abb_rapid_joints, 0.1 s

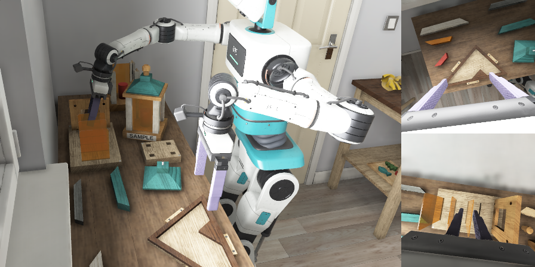R joints 91 10 -98 56 -95 73 43, 646 -63 129, 26 3 -97, 11 -99 0, 30. L joints 49 98 -37 108 98 -97 15, 344 499 235, 6 0 -100, 2 -100 0, 128. Torso joints 379. Base. Camera 553 1229 816, -21 -84 -49, -98 20 8
T_ROB_R: MoveAbsJ [91.1,9.5,-97.7,56.4,-95.3,73.0,42.5], vmax, fine, tool0;
T_ROB_R: g_MoveTo 29.8;
T_ROB_L: MoveAbsJ [49.3,97.5,-36.7,108.1,98.0,-97.4,15.1], vmax, fine, tool0;
T_ROB_L: g_MoveTo 128.0;
Set_torso [379.1];
Set_base [0.0,0.0,0.0];

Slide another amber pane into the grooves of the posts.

T_ROB_R: MoveAbsJ [91.1,9.6,-97.7,56.4,-95.3,73.0,42.5], vmax, fine, tool0;
T_ROB_R: g_MoveTo 0.0;
